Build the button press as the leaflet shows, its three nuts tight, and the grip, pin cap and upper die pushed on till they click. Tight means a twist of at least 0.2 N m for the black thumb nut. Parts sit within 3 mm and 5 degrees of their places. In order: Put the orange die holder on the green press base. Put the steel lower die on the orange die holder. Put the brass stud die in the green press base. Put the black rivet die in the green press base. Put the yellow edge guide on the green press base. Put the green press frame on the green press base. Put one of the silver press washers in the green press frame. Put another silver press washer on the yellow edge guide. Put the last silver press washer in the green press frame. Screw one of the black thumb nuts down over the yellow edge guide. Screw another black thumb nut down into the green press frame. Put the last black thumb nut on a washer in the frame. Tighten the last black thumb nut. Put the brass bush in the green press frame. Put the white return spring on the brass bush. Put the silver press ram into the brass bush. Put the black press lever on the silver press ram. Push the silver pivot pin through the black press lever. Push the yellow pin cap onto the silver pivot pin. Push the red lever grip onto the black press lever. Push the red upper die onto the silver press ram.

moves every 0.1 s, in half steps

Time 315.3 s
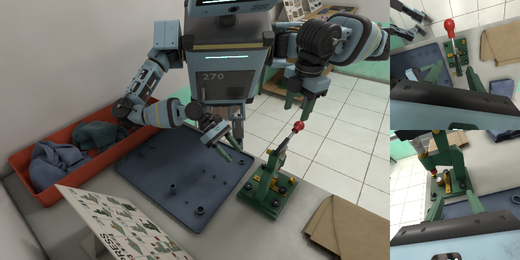C539 R529644385562557447435500424055e422625435 L570598381501600501540500408055e633561419

hold
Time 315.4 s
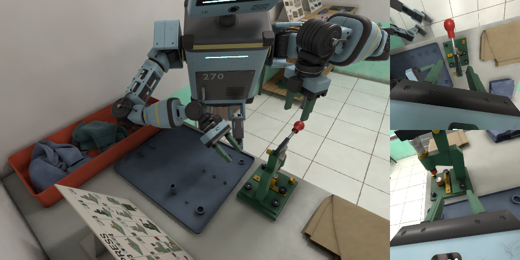C539 R529644385562557447435500424055e422625435 L570598381501600501540500408055e633561419

done
